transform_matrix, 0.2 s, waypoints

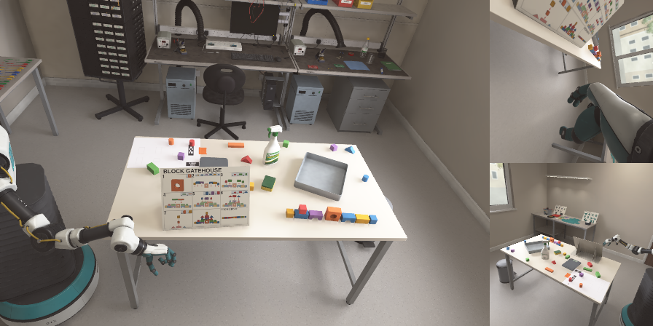R 568 -682 90, 12 -48 -87, 97 25 0, 51, tips 15 14 124, 24 80 125, 7 80 125, -10 40 66, -21 40 59. Base. Camera 427 -1418 1256, 41 66 -63, 88 -46 10
matrix: -0.218 0.968 0.123 0.568 0.838 0.250 -0.484 -0.682 -0.499 -0.003 -0.866 0.090; gripper: 0.051; thumb: 0.015 0.014 0.124; index: 0.024 0.080 0.125; middle: 0.007 0.080 0.125; ring: -0.010 0.040 0.066; little: -0.021 0.040 0.059
base: 0.000 0.000 0.000

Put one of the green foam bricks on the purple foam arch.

matrix: -0.219 0.968 0.122 0.568 0.837 0.250 -0.486 -0.681 -0.501 -0.004 -0.865 0.091; thumb: 0.015 0.013 0.124; middle: 0.007 0.081 0.125
base: 0.019 0.049 -0.038
